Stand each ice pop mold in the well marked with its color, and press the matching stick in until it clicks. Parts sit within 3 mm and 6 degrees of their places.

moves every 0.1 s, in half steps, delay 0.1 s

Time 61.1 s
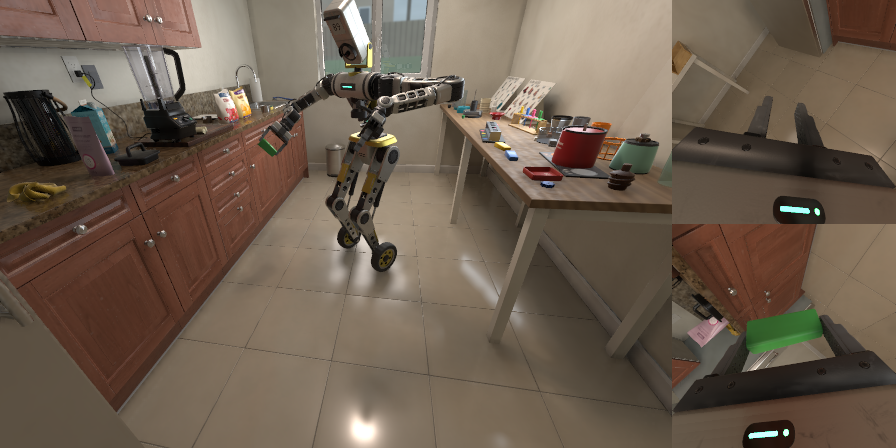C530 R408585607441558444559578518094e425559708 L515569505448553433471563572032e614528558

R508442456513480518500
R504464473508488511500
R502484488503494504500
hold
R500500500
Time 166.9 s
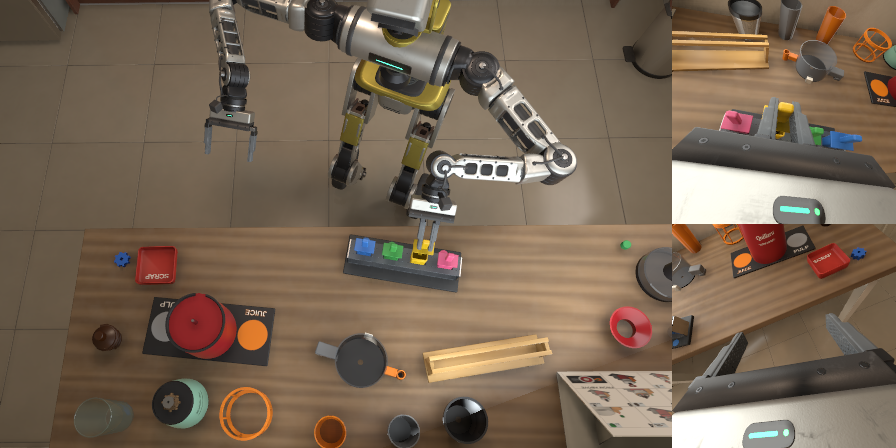C570 R422824415484562423402500520110e418788529 L552824347486559420402500518017e631797395

L500566500
L500556500
L500544502
L500532502
L500520500
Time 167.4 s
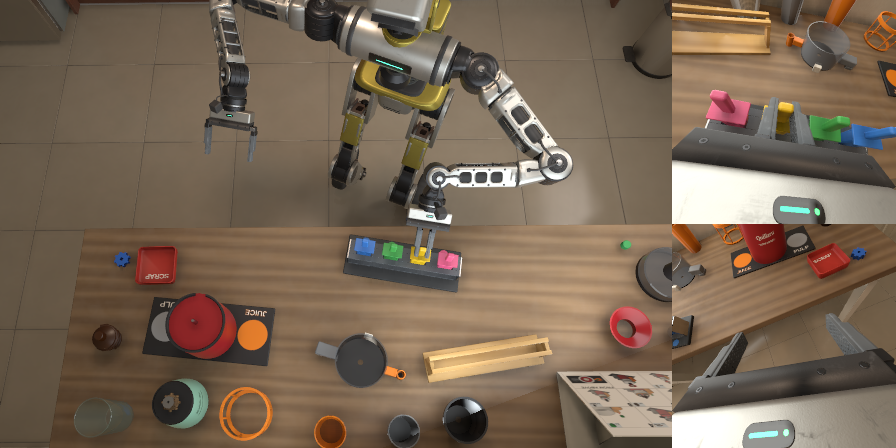C570 R422824415484562423402500520110e418788529 L552838347486559420402500518017e631802396

L500512500
L500508500
L500504500
hold
hold
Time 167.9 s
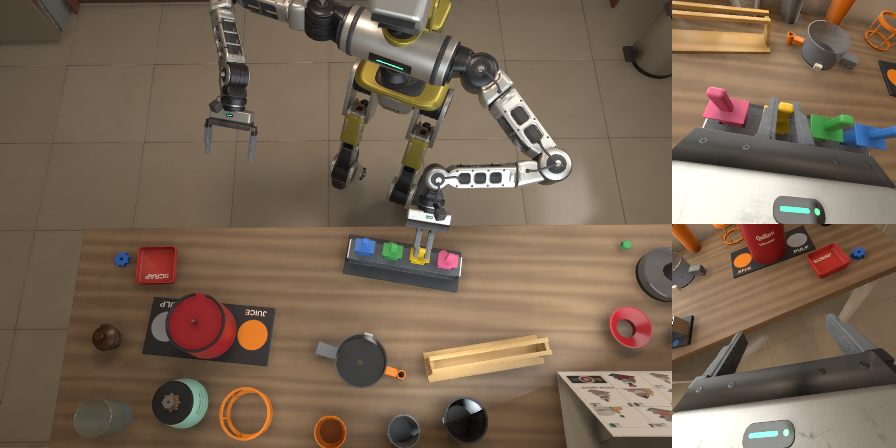C570 R422825415484562423402500520110e418788529 L552838347486558420402500518017e631803396

L500500500500500500500
hold
hold
hold
L500500500500500500527
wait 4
L501494510502500500500
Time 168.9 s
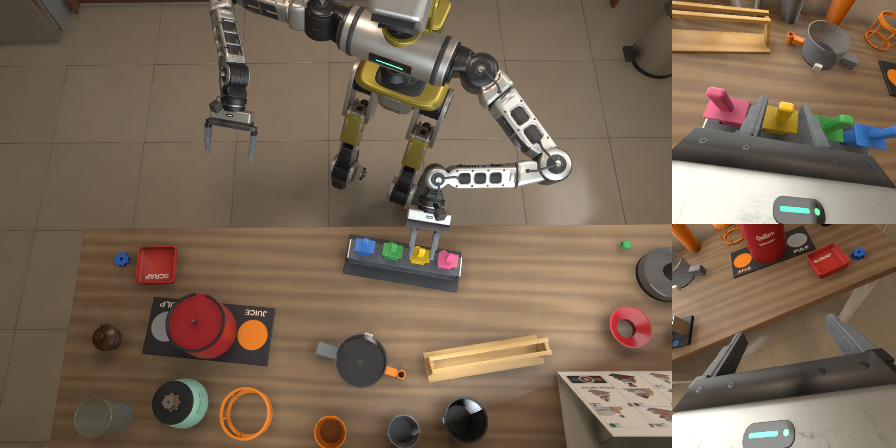C570 R422824415484562423402500520110e418788529 L552838347486558420402500518044e631803396

L505482522502500500540
L508458540500500500540
L511432555500500500534
L510412547
L505402526
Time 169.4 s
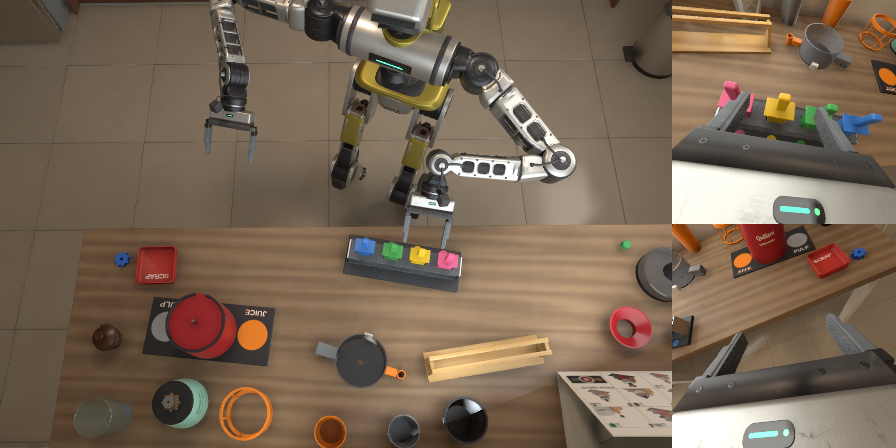C570 R422824415484561423402500520110e418788529 L553826357485559421402500518090e633798396

L501420512
L500448506
L500472502
hold
hold
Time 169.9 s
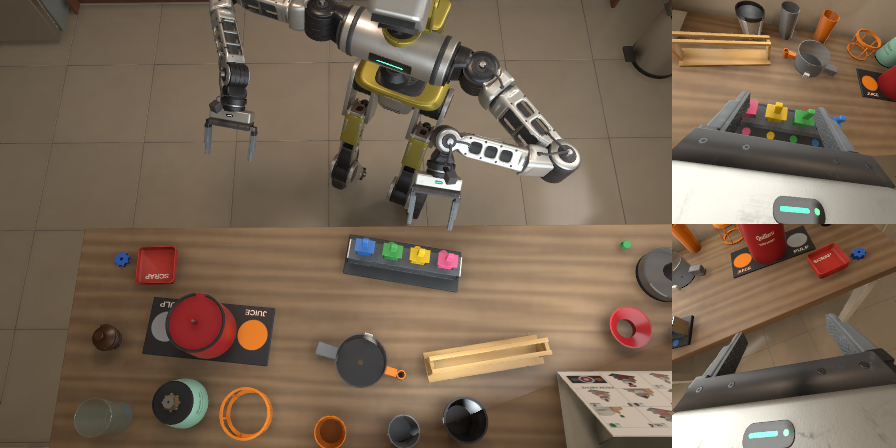C570 R422824415484562423402500520110e418788529 L554811360486559421402500518090e632793395

hold
hold
hold
hold
hold
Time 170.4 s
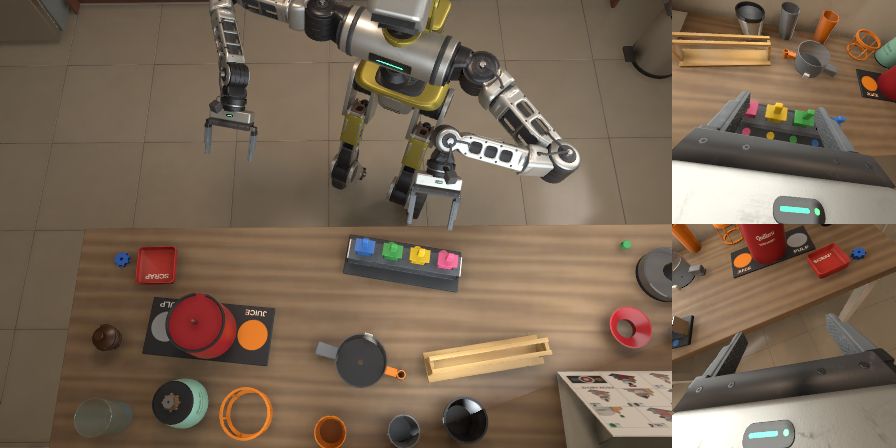C570 R422824415484562423402500520110e418788529 L554811360486559421402500518090e632793395

hold
hold
hold
hold
hold
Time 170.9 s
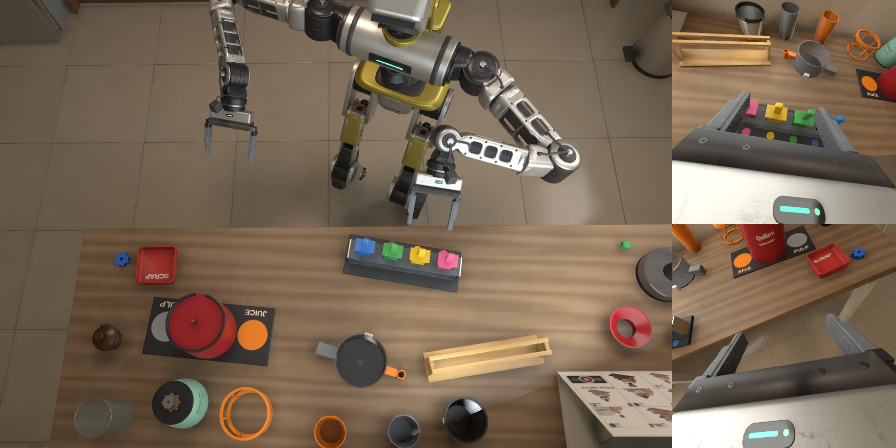C570 R422824415484562423402500520110e418788529 L554811360486559421402500518090e632793395

done
